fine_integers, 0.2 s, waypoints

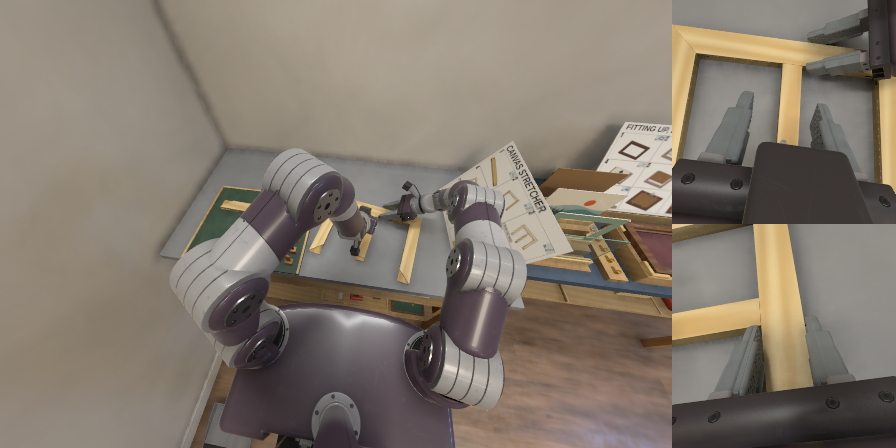R 578 -103 24, 16 75 -64, 98 -20 0, 40. L 475 -26 108, 67 -19 -71, -28 -96 0, 56. Base. Camera 13 9 740, 55 9 -83, 15 -99 0
57782,-10329,2394,-18983,-15429,-8876,3976,47500,-2634,10827,27889,-3934,11409,5598,0,0,0

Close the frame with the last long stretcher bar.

57777,-10233,2399,-19050,-15429,-8810,2944,48023,1526,11241,27077,-5895,11063,5598,84,-56,4
